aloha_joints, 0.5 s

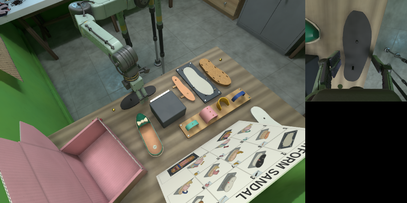R joints 60 101 -92 90 101 -89 96, 762 -137 819, 0 0 -100, -91 -41 0, 85. Torso joints 580. Base. Camera 1167 -94 1441, -48 2 -88, 24 97 -11
[1.043, 1.768, -1.598, 1.574, 1.769, -1.547, 1.674, 0.71, 0.580, 0.000, 0.000, 0.000]

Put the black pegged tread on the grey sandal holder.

[1.044, 1.765, -1.601, 1.576, 1.765, -1.544, 1.675, 0.49, 0.580, 0.000, 0.000, 0.000]
